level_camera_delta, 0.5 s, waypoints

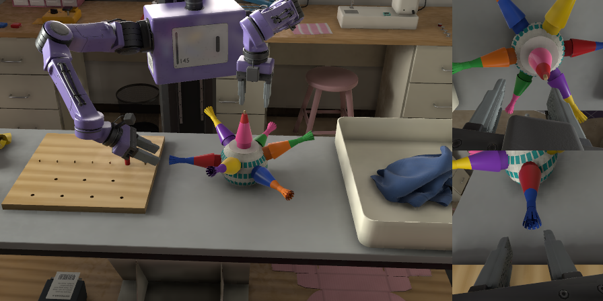R -208 849 1328, 79 58 18, 13 13 -98, 44. L 81 683 1350, 0 100 0, -97 0 23, 58. Base. Camera 940, 0 53 85, 100 0 0

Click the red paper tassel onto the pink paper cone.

R469476521484479544500 L631497505500500500500 B500500500
